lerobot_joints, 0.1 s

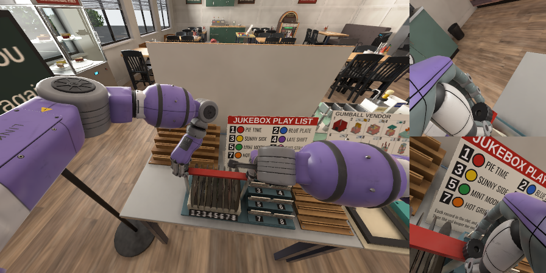R joints 93 46 -94 131 35 -93 101, 427 -123 216, 0 1 -100, 97 -25 0, 26, tips 15 26 124, 21 67 125, 4 67 124, -13 63 122. L joints 110 20 -109 80 111 -104 -152, 430 117 215, -1 0 -100, 86 -51 0, 25, tips 17 -27 124, 21 -67 125, 4 -67 125, -12 -61 122. Torso joints 480. Base. Head 6 42. Camera 145 10 636, 73 8 -67, 11 -99 0
{"right_j1.pos": 93.2, "right_j2.pos": 46.3, "right_j3.pos": -93.6, "right_j4.pos": 131.3, "right_j5.pos": 34.6, "right_j6.pos": -92.7, "right_j7.pos": 100.8, "right_grip.pos": 27, "right_thumb_x.pos": 14.6, "right_thumb_y.pos": 26.4, "right_thumb_z.pos": 123.9, "right_index_x.pos": 20.9, "right_index_y.pos": 67.5, "right_index_z.pos": 125.4, "right_middle_x.pos": 3.6, "right_middle_y.pos": 67.3, "right_middle_z.pos": 124.2, "right_ring_x.pos": -12.5, "right_ring_y.pos": 63.3, "right_ring_z.pos": 121.9, "left_j1.pos": 109.8, "left_j2.pos": 19.9, "left_j3.pos": -108.7, "left_j4.pos": 80.4, "left_j5.pos": 111.1, "left_j6.pos": -104.3, "left_j7.pos": -151.7, "left_grip.pos": 27, "left_thumb_x.pos": 16.6, "left_thumb_y.pos": -26.5, "left_thumb_z.pos": 123.8, "left_index_x.pos": 21.1, "left_index_y.pos": -67.1, "left_index_z.pos": 125.4, "left_middle_x.pos": 4.3, "left_middle_y.pos": -66.9, "left_middle_z.pos": 125.1, "left_ring_x.pos": -12.2, "left_ring_y.pos": -61.1, "left_ring_z.pos": 121.6, "t1.pos": 479.6, "forward.pos": 0.0, "left.pos": 0.0, "turn_left.pos": 0.0, "pan.pos": 6.1, "tilt.pos": 42.4}

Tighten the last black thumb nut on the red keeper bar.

{"right_j1.pos": 94.1, "right_j2.pos": 50.4, "right_j3.pos": -94.5, "right_j4.pos": 132.4, "right_j5.pos": 34.0, "right_j6.pos": -83.7, "right_j7.pos": 90.4, "right_grip.pos": 12, "right_thumb_x.pos": 16.6, "right_thumb_y.pos": 33.4, "right_thumb_z.pos": 122.9, "right_index_x.pos": 20.9, "right_index_y.pos": 62.4, "right_index_z.pos": 124.4, "right_middle_x.pos": 3.7, "right_middle_y.pos": 66.2, "right_middle_z.pos": 123.9, "right_ring_x.pos": -12.5, "right_ring_y.pos": 64.0, "right_ring_z.pos": 121.9, "left_j1.pos": 108.9, "left_j2.pos": 21.6, "left_j3.pos": -107.1, "left_j4.pos": 79.4, "left_j5.pos": 114.5, "left_j6.pos": -102.4, "left_j7.pos": -143.4, "left_grip.pos": 11, "left_thumb_x.pos": 13.6, "left_thumb_y.pos": -33.5, "left_thumb_z.pos": 122.8, "left_index_x.pos": 21.1, "left_index_y.pos": -62.1, "left_index_z.pos": 124.4, "left_middle_x.pos": 4.6, "left_middle_y.pos": -63.9, "left_middle_z.pos": 124.0, "left_ring_x.pos": -12.3, "left_ring_y.pos": -61.7, "left_ring_z.pos": 121.6, "t1.pos": 479.8, "forward.pos": 0.0, "left.pos": -0.1, "turn_left.pos": 0.0, "pan.pos": 6.1, "tilt.pos": 42.3}
